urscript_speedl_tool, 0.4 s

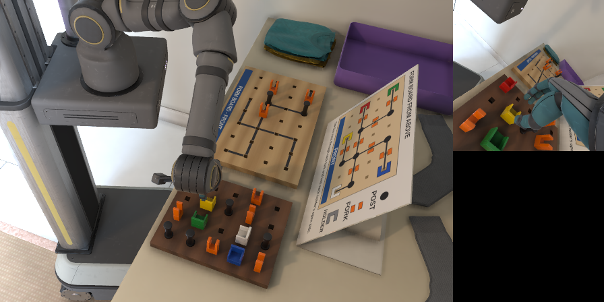R 0 725 514, 0 100 0, 34 0 94, 35, tips 12 16 105, 18 63 105, 4 63 105. Base. Camera 1573, 4 76 65, 100 -6 0

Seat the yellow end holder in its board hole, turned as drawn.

speedl(in_tool([0.000, -0.002, 0.052, 0.00, 0.00, -0.02]), a=5)
rq_move(146)
set_thumb([0.000, 0.000, 0.000])
set_index([0.000, 0.000, 0.000])
set_middle([0.000, 0.000, 0.000])
set_base([0.000, 0.000, 0.000])
